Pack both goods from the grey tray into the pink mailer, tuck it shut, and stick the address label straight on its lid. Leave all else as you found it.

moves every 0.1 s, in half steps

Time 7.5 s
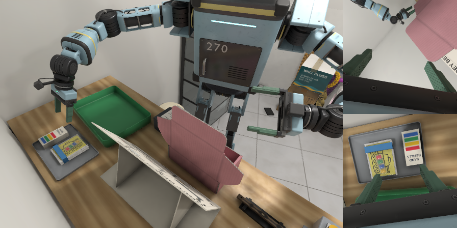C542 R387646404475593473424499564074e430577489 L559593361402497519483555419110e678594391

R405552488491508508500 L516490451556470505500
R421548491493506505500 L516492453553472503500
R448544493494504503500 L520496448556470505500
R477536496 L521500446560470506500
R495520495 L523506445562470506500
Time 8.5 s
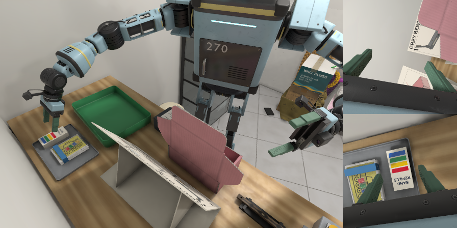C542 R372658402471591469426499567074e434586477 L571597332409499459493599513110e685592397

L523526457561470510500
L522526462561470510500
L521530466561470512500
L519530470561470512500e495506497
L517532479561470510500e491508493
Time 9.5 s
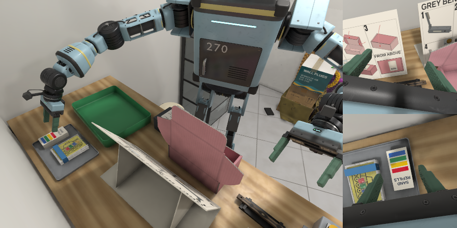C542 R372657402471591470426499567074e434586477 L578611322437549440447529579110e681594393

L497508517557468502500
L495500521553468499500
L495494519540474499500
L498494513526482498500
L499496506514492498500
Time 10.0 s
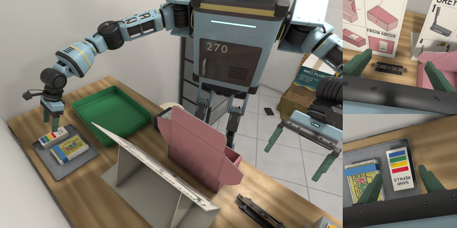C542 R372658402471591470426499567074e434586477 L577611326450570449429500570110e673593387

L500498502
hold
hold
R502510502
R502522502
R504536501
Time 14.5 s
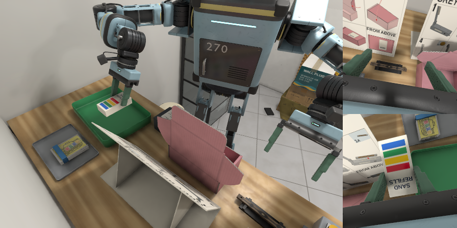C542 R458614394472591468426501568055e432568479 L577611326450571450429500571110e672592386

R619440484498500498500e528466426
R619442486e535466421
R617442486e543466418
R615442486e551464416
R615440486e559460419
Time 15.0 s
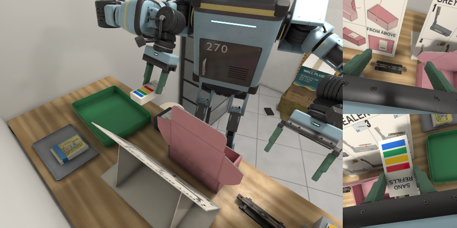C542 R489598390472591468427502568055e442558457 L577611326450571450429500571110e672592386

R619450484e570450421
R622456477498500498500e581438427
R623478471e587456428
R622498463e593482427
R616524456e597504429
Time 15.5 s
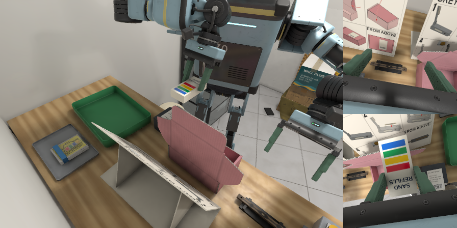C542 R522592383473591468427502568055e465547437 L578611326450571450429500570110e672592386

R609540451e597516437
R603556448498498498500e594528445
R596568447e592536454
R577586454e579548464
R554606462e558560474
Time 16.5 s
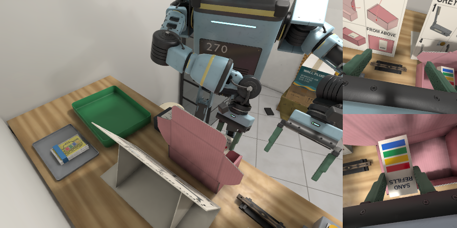C542 R549644366474591467427504568055e496575420 L577611326450571450429500571110e672592386

R493564497
R495532497
R498512498
hold
hold
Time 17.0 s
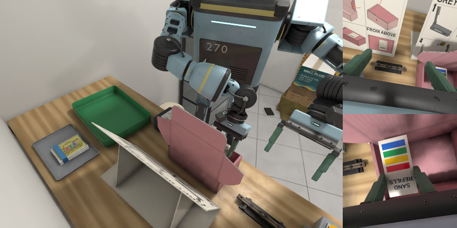C542 R548650366474590466427504568055e497581420 L577611326450571450429500571110e672592386

R500516500
R499534496
R497560494
R497574494e517538505
R497572496e517536505
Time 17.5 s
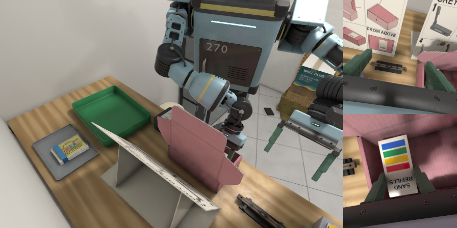C542 R548664364474591467427504568055e499587421 L577611326450571450429500571110e672592386

R497556496e513530506
R498544500
R500530500500500500510
R500516502
R500506502
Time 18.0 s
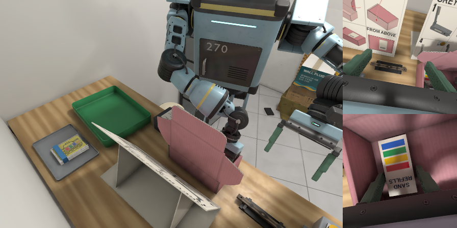C542 R547673364474591467427504568065e502594422 L577611326450571450429500571110e672592386

hold
hold
hold
R500482500
R500460500
R496430503
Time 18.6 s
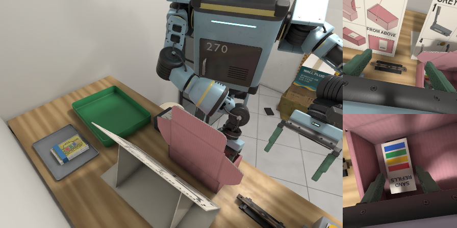C542 R547667365474591467427504568065e501591422 L577611326450571450429500571110e672592386

R486410513e461442495
R453416532e430440504
R422440556e402452519
R404466569e388468533
R397480574502500502500e390474545
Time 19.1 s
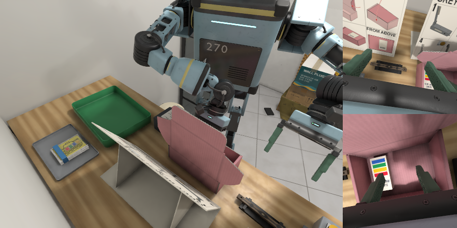C542 R530650377474591467426504568065e480579425 L577611326450571450429500571110e672592386

R395488577e394478555
R397488576e397478564
R395490575e401480574
R390490569e405480585
R384494560502500502500e411482594
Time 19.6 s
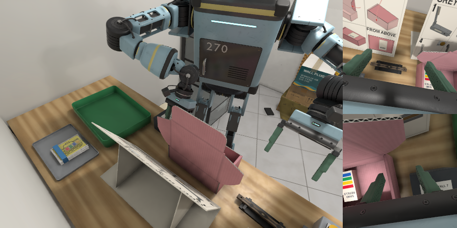C542 R501647396474591467426503567065e452573444 L577611326450571450429500571110e672592386

R381496551502500502503e420482601
R377498537e429486605
R375500527502502502507e441488605
R375502515e456492597
R373502503500500502506e468492587
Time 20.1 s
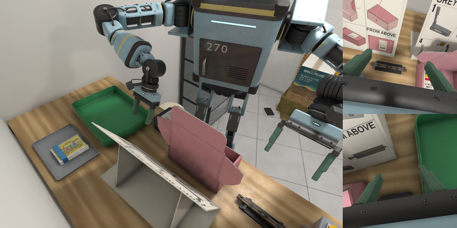C542 R468647404473591468426502568080e434569472 L577611326450571450429500571110e672592386

R375508491e477498569
R375508481500500502506e486498549
R378512474e494502525
R377512468500500500507e498502511
R379514466502500500500
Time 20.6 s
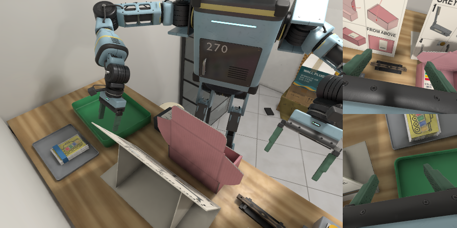C542 R433650397472591469426501568094e431569483 L578611326450571450429500571110e672592386

R381514466502500500506
R381512466
R381512466500500502506
R387512467
R399514468e518522448
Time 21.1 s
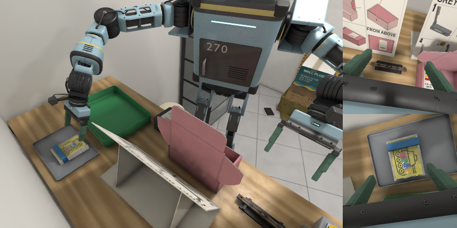C542 R401653388472591469426500568106e433573476 L577611326450571450429500570110e672592386

R434520479e517520457
R470526489
R491518495
R500508498
hold
hold
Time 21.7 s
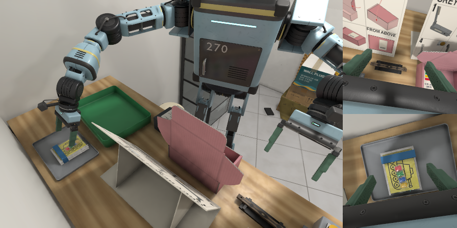C542 R394657386471591469426500568106e435577470 L577611326450571450429500571110e672592386

R502510500
R502524500
R504538499
R504546499
R504546497
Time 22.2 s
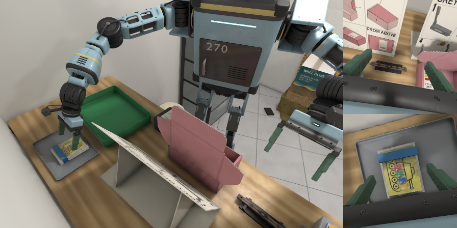C542 R395664386471591469426500568106e437581468 L577611326450571450429500571110e672592386

R502540500
R502532500
R500526500
R500516500
hold
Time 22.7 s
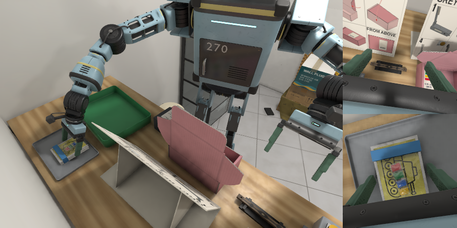C542 R395672386471591469426500568106e439586465 L577611326450571450429500571110e672592386

hold
R500500500500500500473
hold
hold
hold
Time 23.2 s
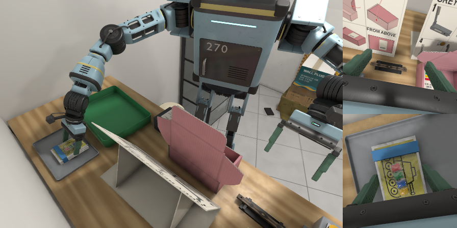C542 R395672385471591469426500568086e439586465 L577611326450571450429500571110e672592386

hold
hold
hold
hold
R500498500500500500492
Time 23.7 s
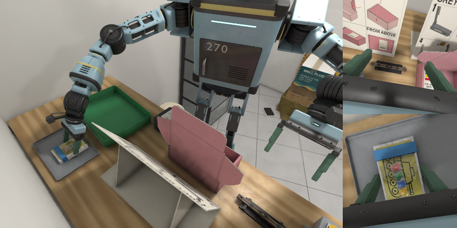C542 R395672385471591469426500568080e439586465 L577611326450571450429500571110e672592386

R500496500
R500484500
R500468500
R502444500e486460515
R510430498500498500500e483452519
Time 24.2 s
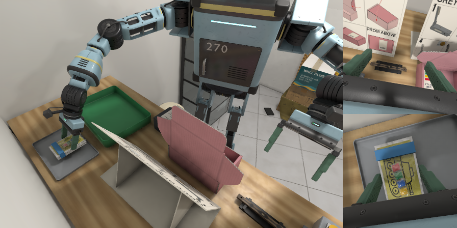C542 R396663385471590469426500568075e437582467 L577611326450571450429500571110e672592386

R539430491498488500496e482452527
R571440490498478500508
R595446496496474503500
R607458508496472503500
R607466518496470503500
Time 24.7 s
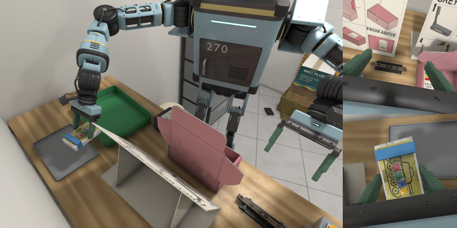C542 R418649386477589461413500550076e432571478 L578611326450571450429500571110e672592386

R597470520498474500500e490480536
R571478514498482500500e494484523
R544488509500488500500
R521498505500494500500
hold
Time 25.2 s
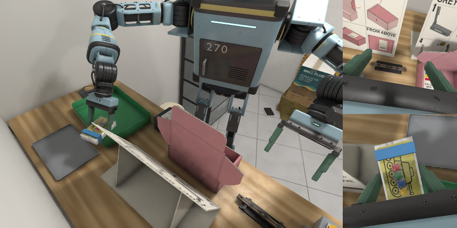C542 R432645389482588457408500539076e430568484 L577611326450571450429500571110e672592386

hold
hold
hold
B499503496
B498508489
B496514482
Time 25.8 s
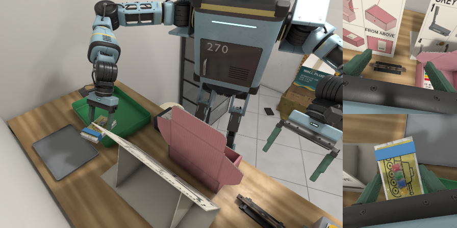C542 R432645391481588457409500541076e432568485 L576611326449571451431500572110e672592385

B494520475
B493525469
B493528463
B492531458
B491534455
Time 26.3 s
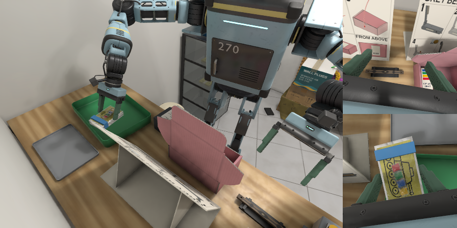C542 R436645409475588460415500553076e447568501 L570611324443571458441500581110e673592371

B491536454
B491536453
B491536453
B492534455
B492532458
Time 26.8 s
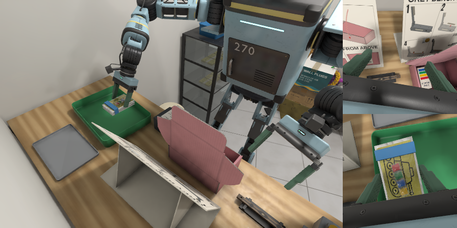C542 R445645430469588465425500567076e472568519 L562611324437571469456500590110e671592351

B493529462
B493525468
B494520474
R498500500 B496514480
B498509487
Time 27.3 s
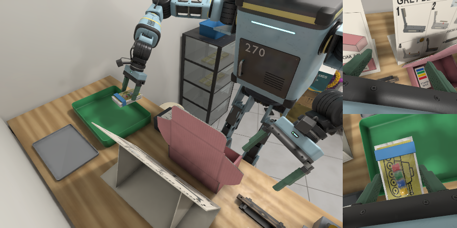C542 R451644442465588469433500574076e489568528 L557611324434571476465500594110e668592339

hold
hold
hold
hold
hold
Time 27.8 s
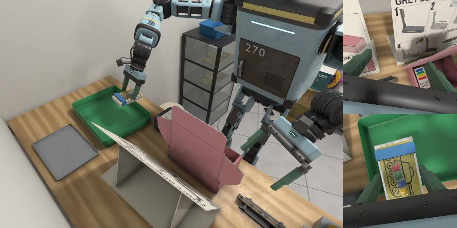C542 R451645442465588469433500574076e490568529 L556611324434571476466500594110e668592338

hold
R515500491 L500500500499506496500
R533500480 L498502502499514492500
R561502463502498500500 L497502507497524484500
R587502449 L495504507496534476500
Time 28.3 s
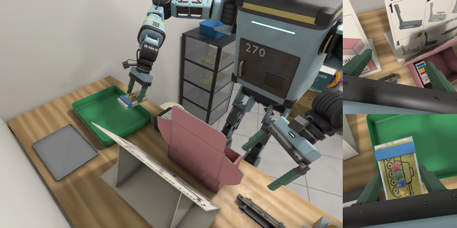C542 R461645436465589469432499574076e490568526 L556611325437576483479504598110e666591337

R601502440504496499500e493496444 L495504507493542473500
R604504434e492494428 L497506507493546471500
R606502429502496498500e496498416 L497504507495546468500
R606504429504496497500e499504411 L497506507495546468485
R603500424e506504402 L497500505493546471500
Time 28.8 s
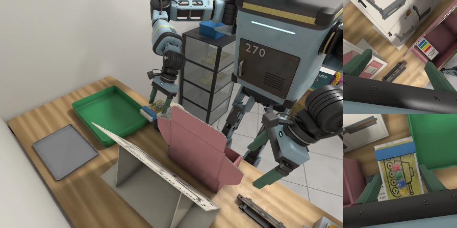C542 R490645418467590471430498571076e488568507 L555612326458591501524510597103e653586336

R602506422502496498500e513508396 L499506504493546469460
R600502418502496500500e522508393 L501502504493546469466
R598500418502496500500e532508389 L499502504495544470460
R598502418504496497500e540510390 L493512505495542472465
R595502415e547512395 L488518510494536475500
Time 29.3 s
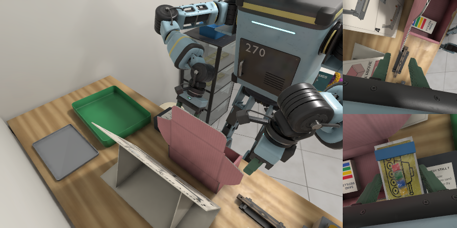C542 R517646396469591472428497569076e495570477 L554615328487599508563502578032e636581337

R589502418502496498500e554512401 L484522515495522485500
R579504426502496500500e554512414 L484524515497508494500
R543508442 L490516510500502498500
R510514462
R493508483
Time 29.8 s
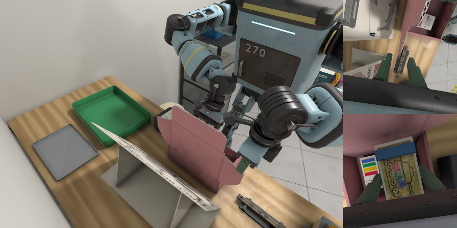C542 R529649380470591473427496568076e507574458 L551618330493599507568499573032e630581339

hold
R498500500
hold
R500502498
R501516496
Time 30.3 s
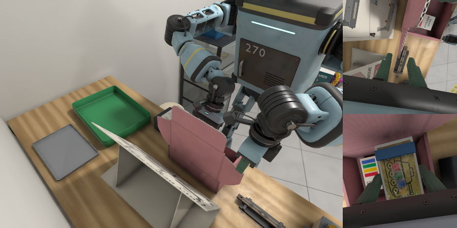C542 R529649380470591473427496568076e507574458 L551618330493599507568500573032e630581339

R501534492
R498560490498500502500
R498578490e516544489
R499574494e517540491
R497560496e513534496
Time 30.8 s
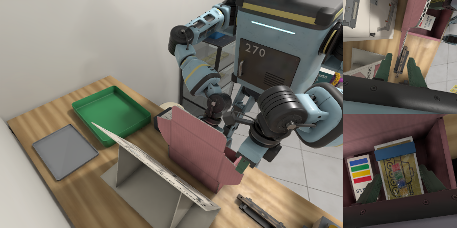C542 R529666377469591472427496568076e511584455 L551618330492599507568500573032e630581339

R500546500
R500534502500500500527
R500516500
hold
hold
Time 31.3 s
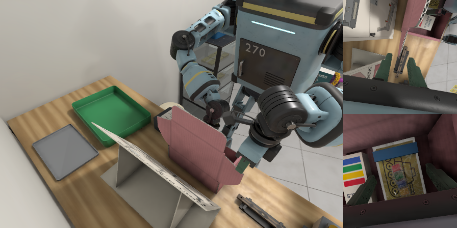C542 R529672378469591472427496568103e513588455 L551618330493599507568500573032e630581339

R500500500
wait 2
R500484500
R500464500
R500432500500498500500e485456505
R498406502500496500500e479438510
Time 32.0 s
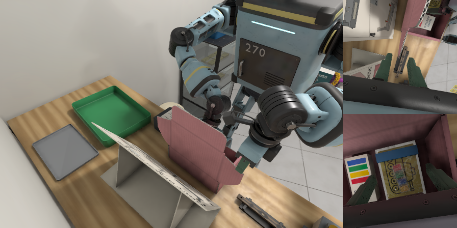C542 R529664378470591472426496567103e511584455 L551618330493599508568500573032e630581339

R491392508504484499500e471428521
R483394517508470499500e465428534
R476412524510456498500
R470430527512448500500
R471442529514446500500
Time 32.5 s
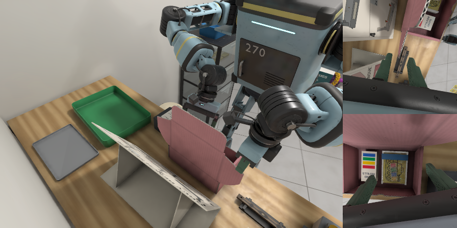C542 R524639382479593470409493541103e501567466 L551618330492599507568500573032e630581339

R469444530514446500500
R466446526514446498500
R461450521514446498486
R454456518514446498500e490480526
R450462515514446500473
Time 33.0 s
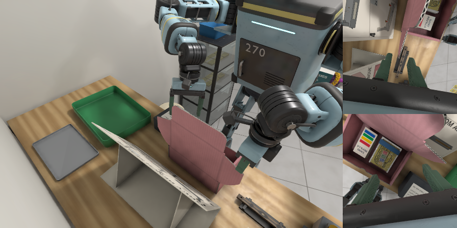C542 R514625389495597475401492491089e496560477 L551618330492599507568500573032e630581339

R444466507512446500500
R440472504514446500475
R435476501514446500500
R435480497512446498477
R442488492512450498500
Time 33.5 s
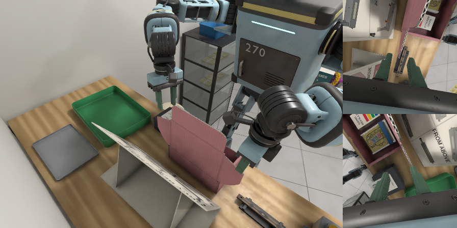C542 R497617390506599486418497443036e497560475 L551618330493599507568500573032e630581339

R453498488510456500500
R481512483506470501500
R505520483
R509514490
R504506497500500502500
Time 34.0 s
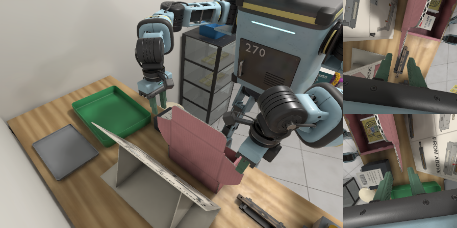C542 R492619386508599493432500427032e501563466 L551618330493599507568500573032e630581339

R500502500
hold
R500502498 L500502500
R499512496 L498514502
R501524494500500500496e503506493 L499528506500500500496
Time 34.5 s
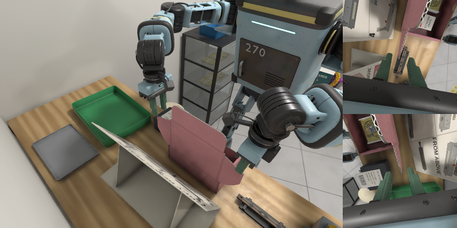C542 R492621386508599493432500426032e502564466 L551620331493599508568500573032e630581339

R503538493e505512491 L497542509
R505542493e505518493 L497546505498500500497
R503538493 L496542503
R502532498 L497536505
R500516500 L498518502
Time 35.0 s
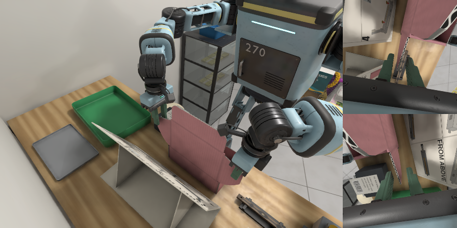C542 R493631384508599493432500426028e503568464 L550631332493599507568500573026e630586340

R500504500500500500497
L500500500
R502502500500500500474 L500500500500500500474
hold
L500500500
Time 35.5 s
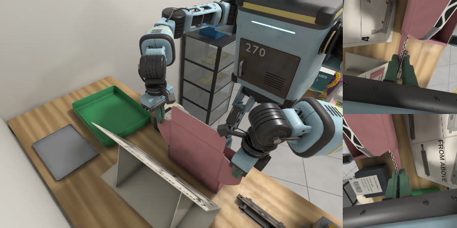C542 R493631384508599493432500426002e503568464 L550631332493599507568500573004e630587340

hold
hold
hold
R503500504500512500500 L503500504500488500500
R508500509498524500500 L508500509500474502500
R512500510498532502500 L508500513500468502500
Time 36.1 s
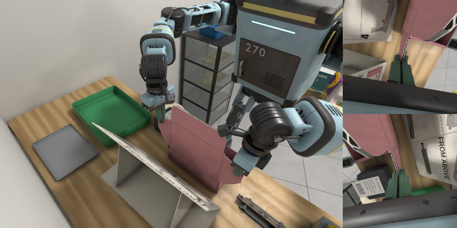C542 R494631385507599493428500431002e502568465 L551631333492599506563500577002e632587340

R512500510498536500500 L509500515500464502500
R514500510498538500500 L509500517500460502500
R516500509498542500500e489484518 L509500517500458502500
R520500509498546500500 L507500519500456502500
R522500508498548500500 L508502521500454502500
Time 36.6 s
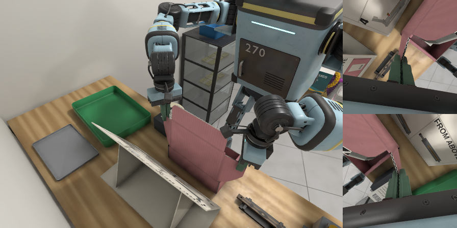C542 R498631388502599489407498465002e498565471 L554631338488599501528503596002e636590339

R521500506496548501500 L506502523501452504500e510504498
R523502504496550501500 L504502524501450504500
R525502504494552503500 L502502526499448504500
R527504504492554503500 L501504528499446506500
R529504501492554501500e502486500 L499504531499446508500
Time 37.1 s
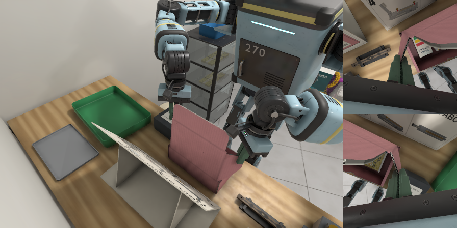C542 R505632389494599484401496512002e497563473 L555632344485599492480505598002e638593339

R528504499490554502500e503484495 L499504529497446509500
R528506499487554504500 L497508529496448513500
R528510499485550507500 L497510529494450515500
R528510499481546507500 L499512531493454519500
R527514504477542510500 L501516530492458524500
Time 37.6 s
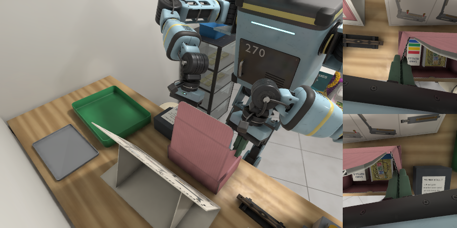C542 R512634389481595477418497557002e498560472 L554634352479595478436503577002e638598341

R528522507472536513500 L505522530486466527500
R524526510468528518500 L509526529481476530500
R521532515468514524500 L514532524477488530500e532530509
R517532517470504527500 L516534522472498529500e538528508
R513534516472500529500 L517536517470502527500e536530510
